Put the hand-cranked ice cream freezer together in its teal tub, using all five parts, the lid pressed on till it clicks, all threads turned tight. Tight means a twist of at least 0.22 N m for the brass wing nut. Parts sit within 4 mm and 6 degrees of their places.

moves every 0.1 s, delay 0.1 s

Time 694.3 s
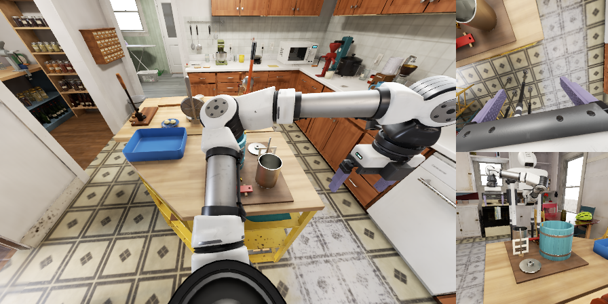C541 R581585308499600500600501500110e496545329

hold
B503499506
B510497520
B520494538
B528492553
B532491559
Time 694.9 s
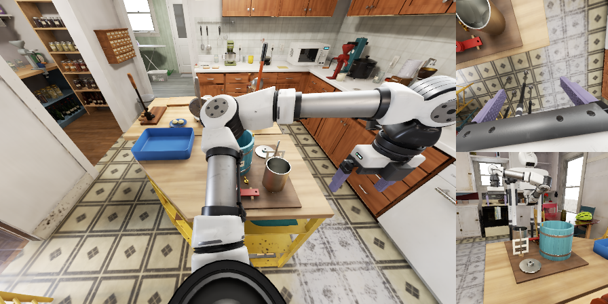C541 R581585308499600501600501500110e496545330

B529492554
B522494541
B511497521
hold
hold
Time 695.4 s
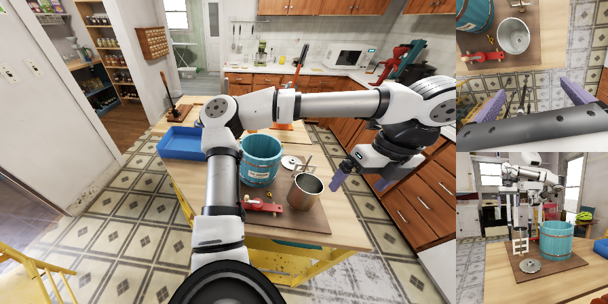C541 R581585308499600500600501500110e496545329

hold
hold
hold
hold
hold
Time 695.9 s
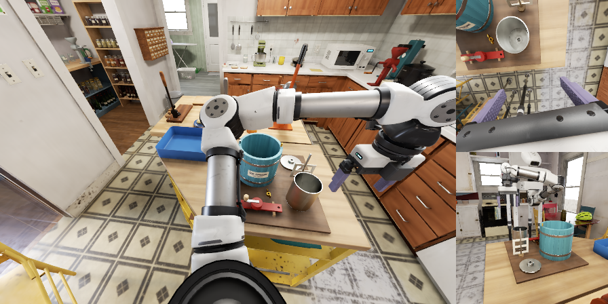C541 R581585308499600500600501500110e496545329

R499498503
R497497509500501500500
R494504520500503500500
R490514531500504500500
R488525538500505500500
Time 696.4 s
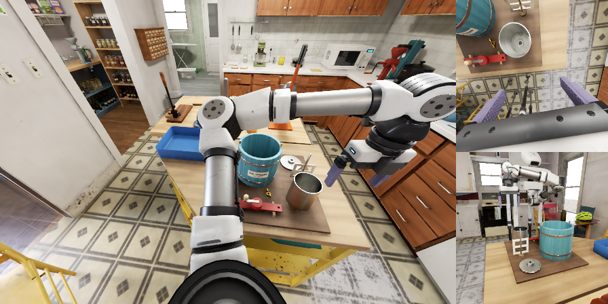C541 R579586315499600500600501497110e493548330

R487530541500505499500
R488534540500505499500
R488535538500505500500
R491535532500505500500
R493531524500504500500
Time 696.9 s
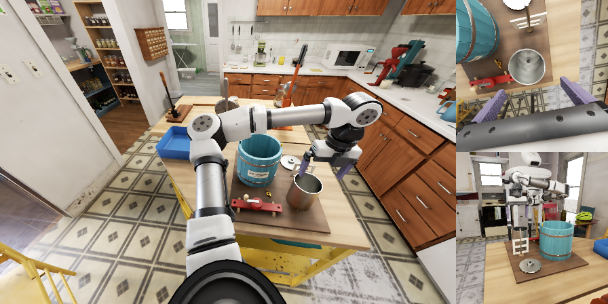C541 R573603334500600499599500488110e485560333

R496524513
R498516505501501500500
R500508501
R500503500
hold
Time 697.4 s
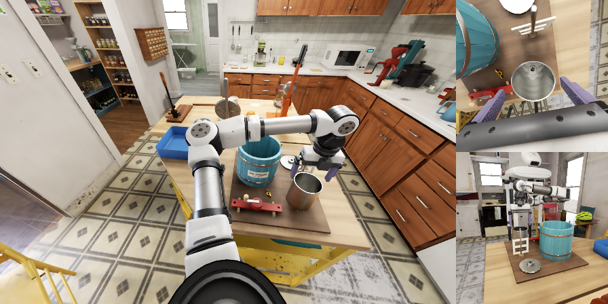C541 R572610337500600500599500486110e483564334

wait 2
R501507499
R502515499
R502525499
R502529500
R501526500
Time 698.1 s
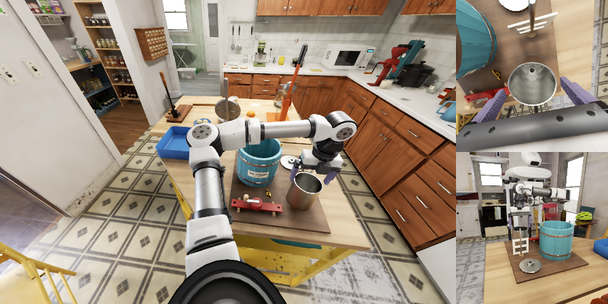C541 R573617337500600500599500486110e483568334

R500518500
R500509499
hold
R500500500
R500499500501500500460
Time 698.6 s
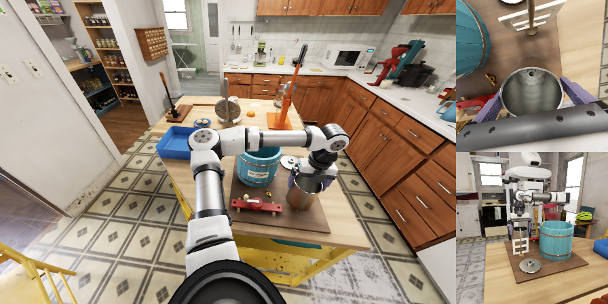C541 R573623337500600500599500486110e483571335

R500499500500500500460
R500500500500500500460
hold
R500500500500500500460
R500500500500500500490
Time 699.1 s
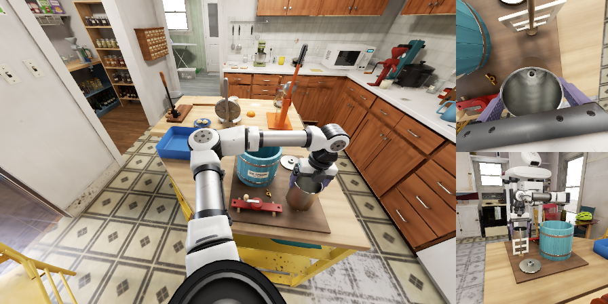C541 R573623337500600500599500486099e483571335

R500500500500500500490
R500500500500500500490
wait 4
R500491500
R500480500
R499463502
R497451503
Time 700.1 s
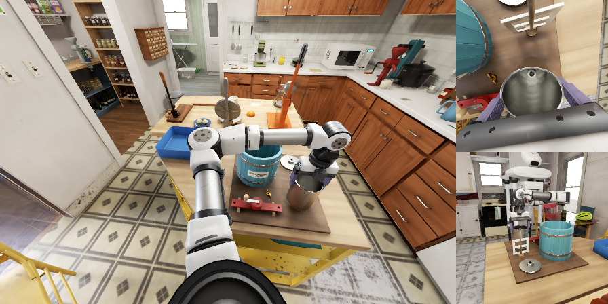C541 R573619337500600500599500486099e483567334

R494443506
R490443509
R486445514
R482448518
R478452523
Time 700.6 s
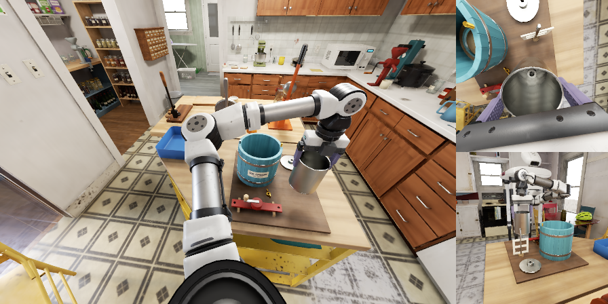C541 R568592342500600500599500486099e481554331

R474456527
R470462531e485476487
R466468535e484476486
R463476537
R462483539
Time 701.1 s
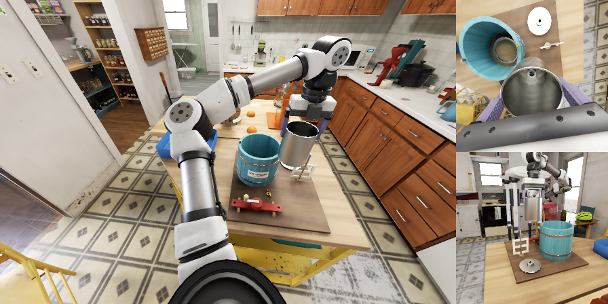C541 R556573355500600500599500486099e476546326

R461491541
R461498541
R464508537
R470515531
R482517519
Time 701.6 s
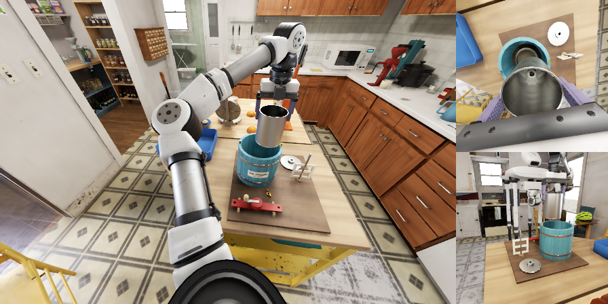C541 R537570374500600500599500486099e470546325

R493514508
R499508501
hold
R500500499
hold
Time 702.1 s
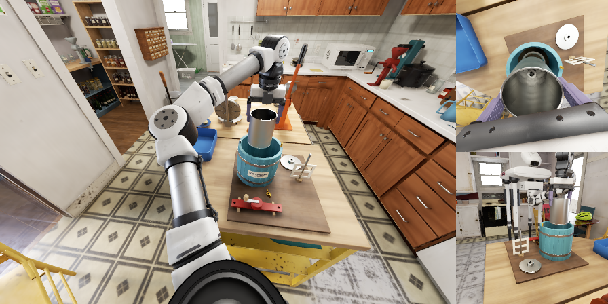C541 R532576379500600500599500486099e468550325

hold
R500499500
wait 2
R501507498
R503517497501500500500
R504534496e489509499
R504546496e486509497
R502554496e487514499
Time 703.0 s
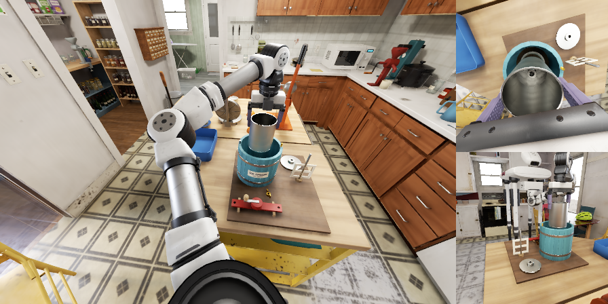C541 R533585378500600501599501486099e464553325

R501555498
R500553500
R500549500
R500538500
R500528500
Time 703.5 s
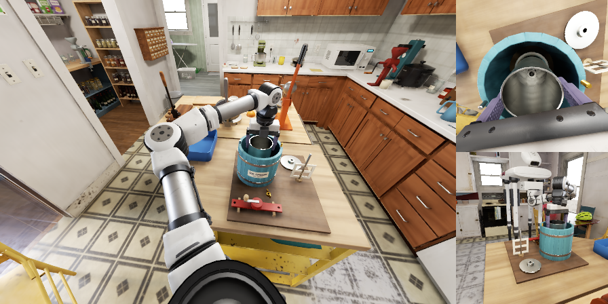C541 R534612378500600501599500486099e460564326

R500518500
R500513500
R500507499
hold
R500501499
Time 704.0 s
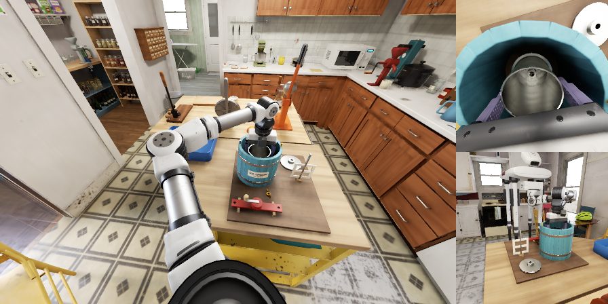C541 R534619378500600501599500486099e459567327

hold
hold
R500502499500500500511
hold
hold
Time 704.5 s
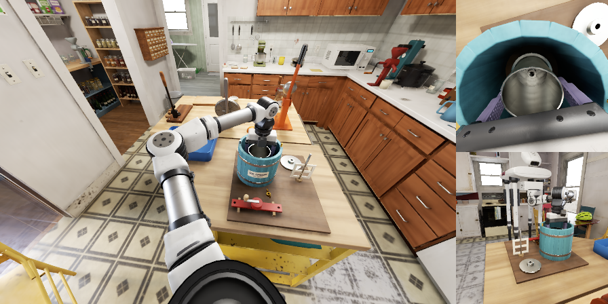C541 R534619378500600501599500486099e459567327

hold
hold
hold
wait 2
R500491500
R500480500
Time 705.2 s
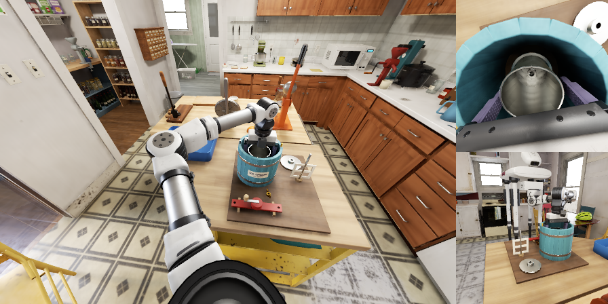C541 R534620378500600501599500486110e459567327

R500463500
R501452500
R504444499
R509445497500500500460
R521452494500500500460
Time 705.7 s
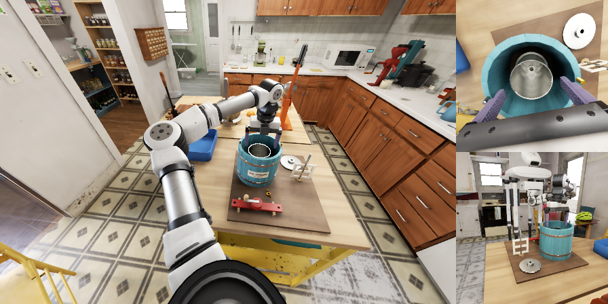C541 R535599377500600501599500486110e463555326

R536462491500500500460
R548477488
R554490486500500500460
R556501485499500501460
R556508486499500500460
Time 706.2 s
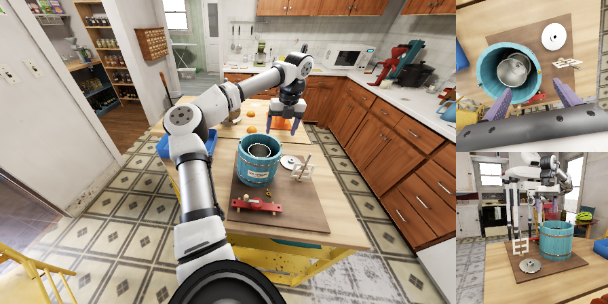C541 R552585373500600501599500486076e477549328

R555515486500500500500
R552521487
R545525489
R536528491
R521525495500500500500
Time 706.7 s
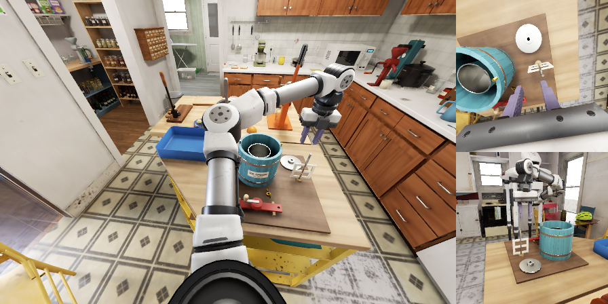C541 R579593366499600501599501486036e497552332

R508519498
R501510500
hold
R500500500
hold
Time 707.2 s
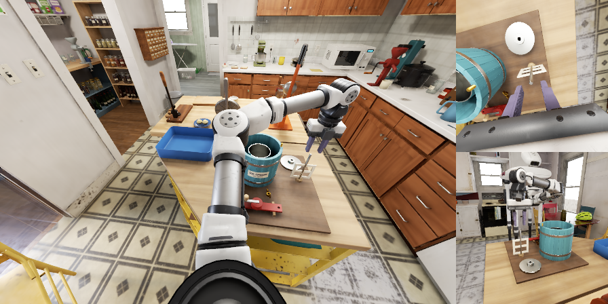C541 R584601364499600501599501486036e501556333

hold
R499509501
R498519502
R498533502
R500540501
R500536501
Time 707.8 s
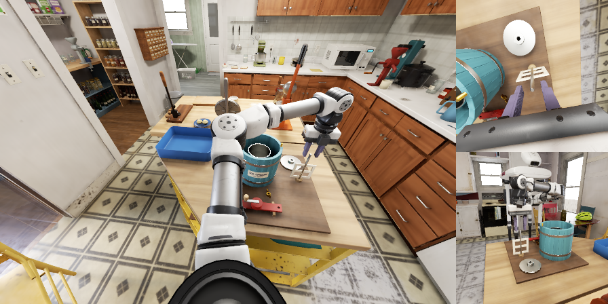C541 R583612365499600501599501486036e499561334

R500523500
R500510500
R500504500
hold
R500500500500500500471
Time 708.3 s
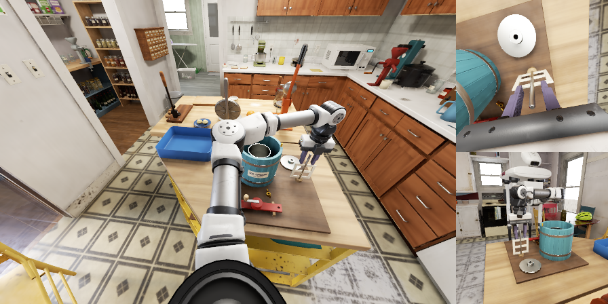C541 R583618365499600501599501486036e499564335

hold
hold
hold
hold
hold
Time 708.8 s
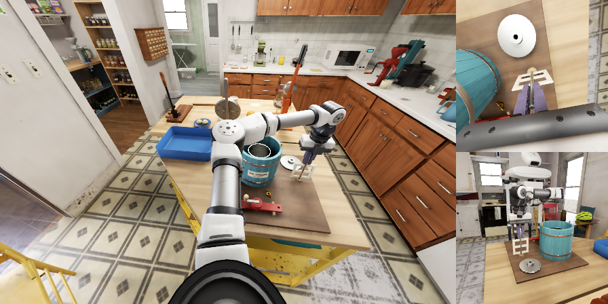C541 R584618365499600501599501486009e499564335

hold
R500500500500500500497
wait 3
R500500500500500500497
R500500500500500500497
R500500500500500500497
R500500500500500500497
R500500500500500500497
R500500500500500500497
R500498500500500500497
R500492500500500500497
R500481500500500500497
R499466500500500500497
R497452501500500500497
R494445501500500500497
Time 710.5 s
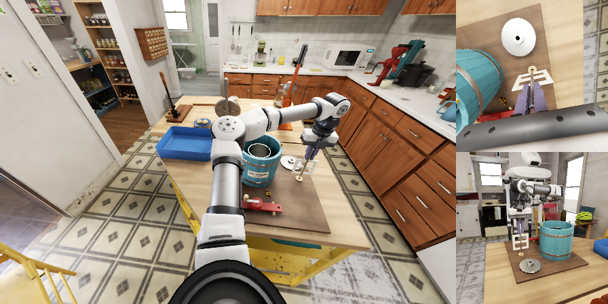C541 R583609365499600501599501486009e499561334

R491444502500500500497
R486445503500500500497
R481446505500500500497
R474450507500500500497
R468454508500500500497
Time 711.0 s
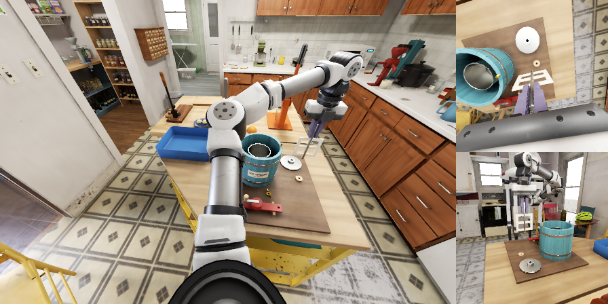C541 R575579367500600501599501486009e497546330

R462460510500500500497
R456466511500499500497
R451475512
R448484513
R446496513
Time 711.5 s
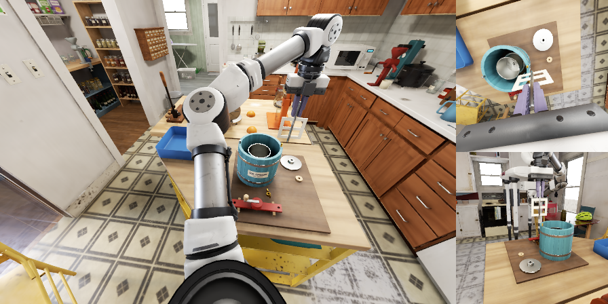C541 R553564373500600501599500487009e484540326

R448507513500500500497
R455518512
R466525509
R481524505
R493518502500500501497
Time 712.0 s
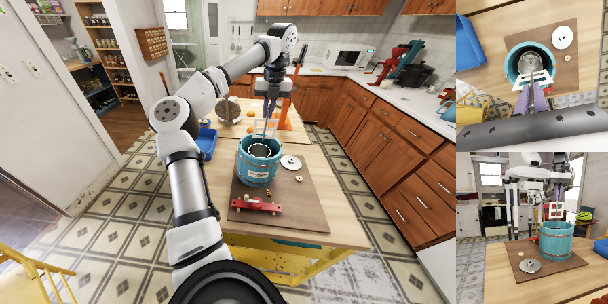C541 R534572378500600501599500487009e468545324

R500510500500500501497
hold
hold
hold
hold
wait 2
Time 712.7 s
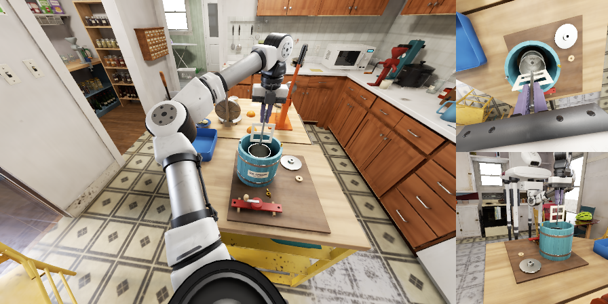C541 R534575378499600501599501487009e468546324

R500507500
R501516500500500499500
R501530501
R501541501
R501550500
R501552500
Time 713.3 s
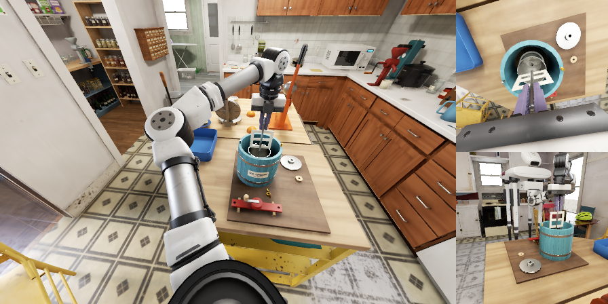C541 R534588378500600501599500487009e464554326

R500548500
R500543500
R500533500
R500524500501500500500
R500516500
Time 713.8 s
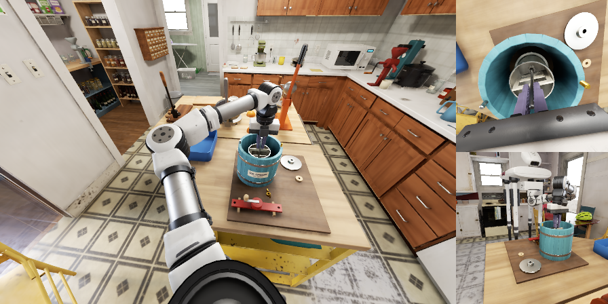C541 R534609378500600501599500487009e460564327

R500512500
R500506500
hold
hold
R500501500500500500521
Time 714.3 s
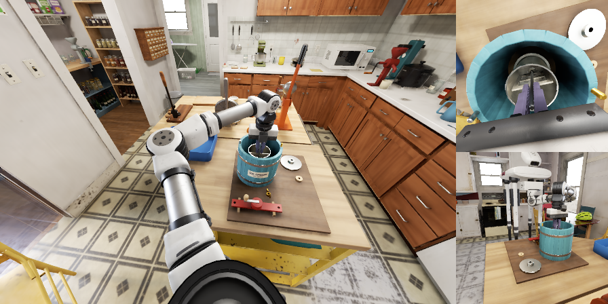C541 R534613378499600502599501487009e460565327

hold
hold
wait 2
R500500500
hold
hold
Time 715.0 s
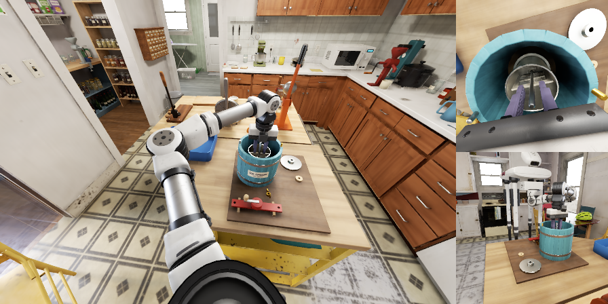C541 R534613378500600501599501487030e460565327

hold
hold
hold
hold
hold
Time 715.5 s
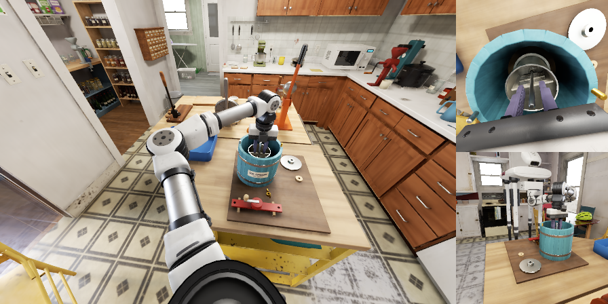C541 R534613378500600501599501487030e460565327

hold
R500492500
R500481500
R500466500
R501457500
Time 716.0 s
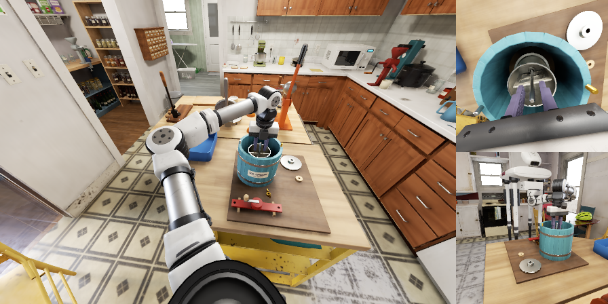C541 R534607378500600501599501487030e461562326

R509458502
R519467505499500500524
R535482510
R547494514
R554505515
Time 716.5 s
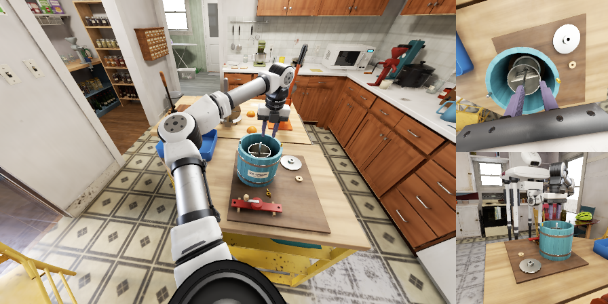C541 R546593382500600500599500487047e475555330

R553513515
R551522515
R548529515
R544536513
R539542512
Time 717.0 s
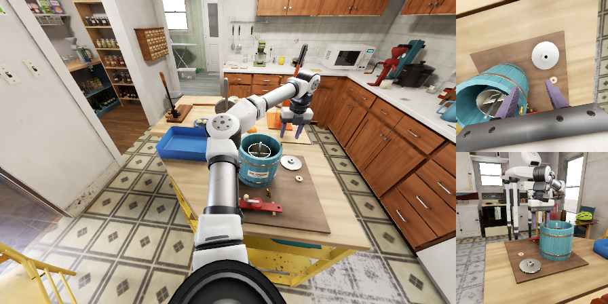C541 R571604389500600500599500487054e500561334

R532547510
R525551508
R517551505500500500500
R510547503
R504534502
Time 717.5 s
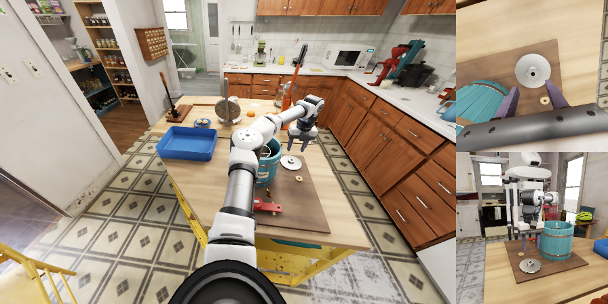C541 R583627392499600500599501487054e513573335

R501522501
R500509500
R500504500
hold
hold
hold
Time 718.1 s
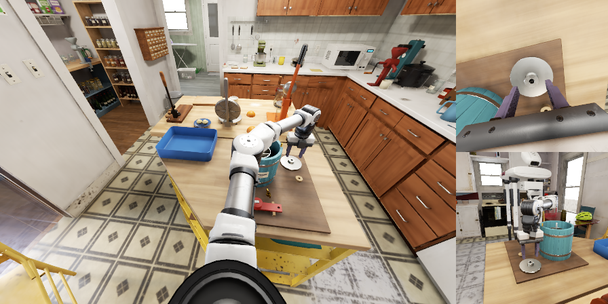C541 R583633392500600500599500487054e513576335

R500505500500501500500
R500512500
R500520501
R500524501501500501500
R500521501
R500514500
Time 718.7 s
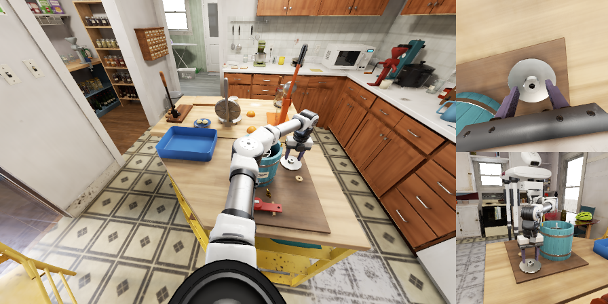C541 R583641392499600501599501486054e513580335

R500506500
hold
hold
R500500500500500500460
R500500500500501500460
R500500500500501500460
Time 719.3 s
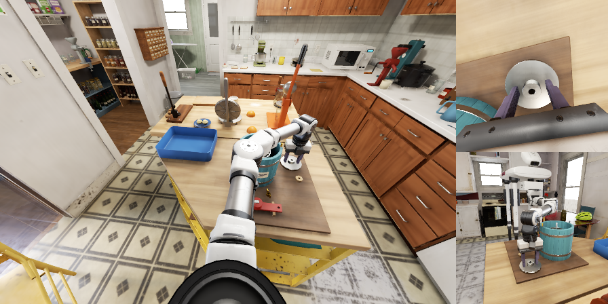C541 R583643392499600501599501486054e513581335

R500500500500500500460
R500500500500500500466
hold
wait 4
R500492500
R500481500
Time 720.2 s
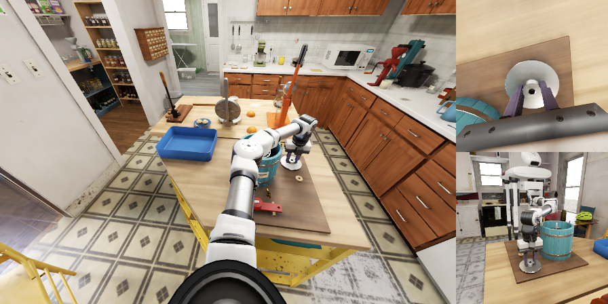C541 R583643392499600501599501485033e513580335

R499463500
R497450500
R495442499
R493442498
R489442496
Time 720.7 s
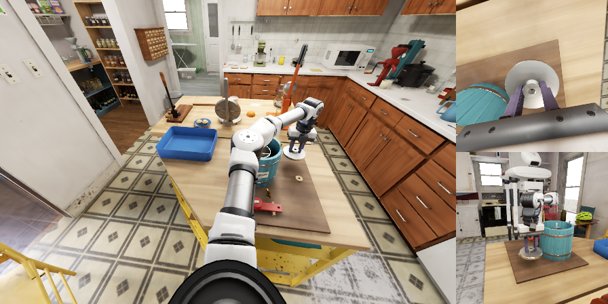C541 R581619392499600501599501485033e512569335

R485444495
R479446494
R473449492499500500500
R466455490
R459462488
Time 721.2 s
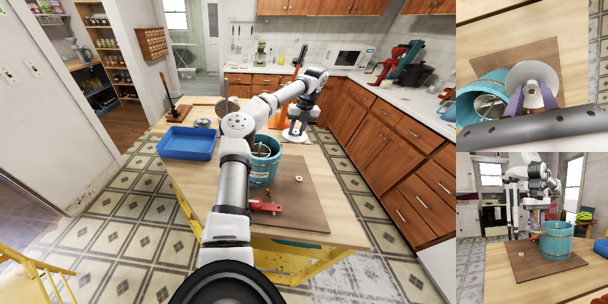C541 R570593389499600501599501485033e502555333

R452473486
R447483484
R445496483
R446507483
R453516486
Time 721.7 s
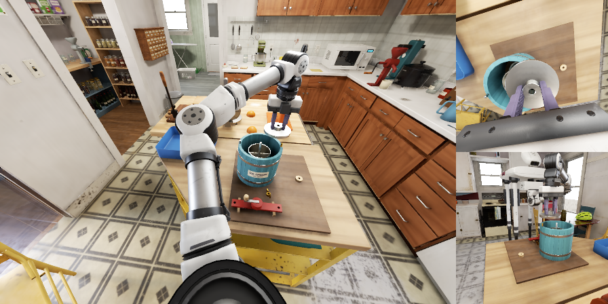C541 R544587381499600501599501485033e475551329

R462521489
R478520493
R490516497500500500500
R498509499
hold
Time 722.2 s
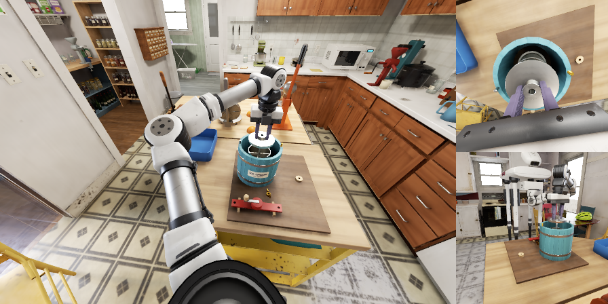C541 R534595378499600501599501485033e463556326

R500500500
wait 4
R501502501
R501504501
R501507501
R501510500
